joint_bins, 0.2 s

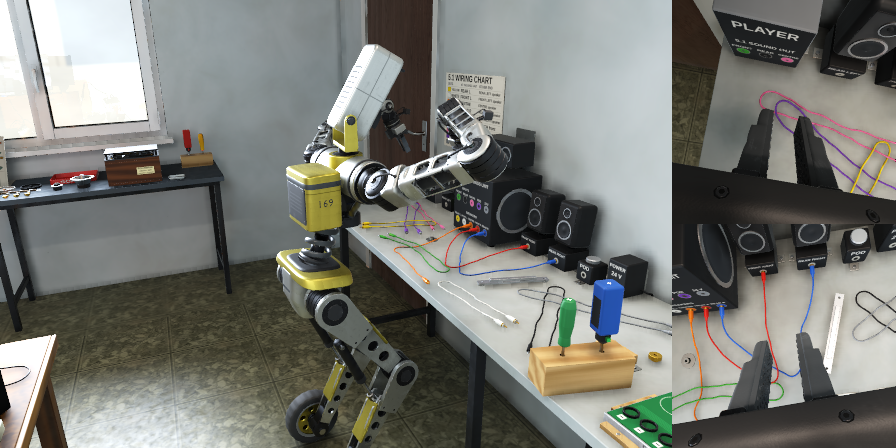R joints 142 63 -101 132 -81 88 68, 373 -219 339, 57 0 -82, 0 -100 0, 23. L joints 105 60 -90 54 -85 78 -14, 580 508 256, 47 -7 -88, -14 -99 0, 20. Torso joints 329. Base. Camera -641 -1383 698, 40 86 -33, 90 -43 -4

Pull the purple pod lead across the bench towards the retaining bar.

128 128 128 128 128 128 128 53 107 136 127 141 130 106 130 46 128 128 128 128
